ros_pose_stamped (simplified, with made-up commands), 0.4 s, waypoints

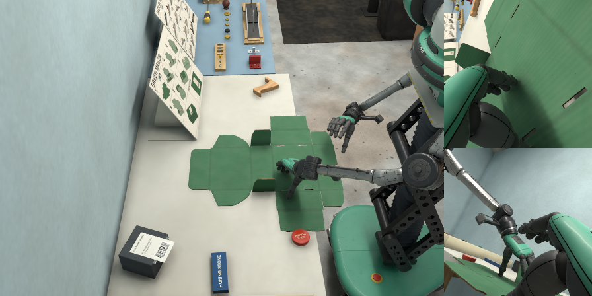R 272 -52 865, 38 84 -39, 31 28 91, 96, tips 15 -12 123, 21 106 124, 4 106 125, -13 107 122, -28 104 102. L 477 89 814, 35 -3 -94, 2 100 -2, 96, tips 15 12 123, 21 -106 124, 4 -106 125, -13 -107 122, -28 -104 102. Base. Camera 661 1236 2085, 2 -72 -69, -100 0 -4
right_pose: {position: {x: 0.2722, y: -0.0522, z: 0.8645}, orientation: {x: 0.242, y: 0.796, z: 0.550, w: 0.071}}
right_gripper: {position: 0.0960}
right_thumb: {thumb_x: 0.0150, thumb_y: -0.0124, thumb_z: 0.1230}
right_index: {index_x: 0.0211, index_y: 0.1057, index_z: 0.1242}
right_middle: {middle_x: 0.0040, middle_y: 0.1064, middle_z: 0.1253}
right_ring: {ring_x: -0.0125, ring_y: 0.1067, ring_z: 0.1216}
right_little: {little_x: -0.0281, little_y: 0.1044, little_z: 0.1022}
left_pose: {position: {x: 0.4767, y: 0.0889, z: 0.8144}, orientation: {x: 0.008, y: 0.984, z: -0.014, w: 0.178}}
left_gripper: {position: 0.0960}
left_thumb: {thumb_x: 0.0149, thumb_y: 0.0123, thumb_z: 0.1229}
left_index: {index_x: 0.0210, index_y: -0.1058, index_z: 0.1242}
left_middle: {middle_x: 0.0040, middle_y: -0.1062, middle_z: 0.1253}
left_ring: {ring_x: -0.0125, ring_y: -0.1069, ring_z: 0.1216}
left_little: {little_x: -0.0281, little_y: -0.1044, little_z: 0.1022}
base: {forward: 0.0000, left: 0.0000, turn_left: 0.000}

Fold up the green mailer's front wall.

right_pose: {position: {x: 0.2872, y: -0.0422, z: 0.8445}, orientation: {x: 0.226, y: 0.774, z: 0.584, w: 0.092}}
right_thumb: {thumb_x: 0.0152, thumb_y: -0.0125, thumb_z: 0.1230}
right_index: {index_x: 0.0211, index_y: 0.1056, index_z: 0.1243}
right_middle: {middle_x: 0.0039, middle_y: 0.1063, middle_z: 0.1253}
right_ring: {ring_x: -0.0126, ring_y: 0.1067, ring_z: 0.1216}
right_little: {little_x: -0.0282, little_y: 0.1043, little_z: 0.1022}
left_pose: {position: {x: 0.4767, y: 0.0889, z: 0.8004}, orientation: {x: 0.004, y: 0.984, z: -0.018, w: 0.175}}
left_thumb: {thumb_x: 0.0154, thumb_y: 0.0117, thumb_z: 0.1232}
left_index: {index_x: 0.0211, index_y: -0.1056, index_z: 0.1242}
left_ring: {ring_x: -0.0126, ring_y: -0.1069, ring_z: 0.1215}
base: {forward: -0.0001, left: -0.0002, turn_left: 0.000}
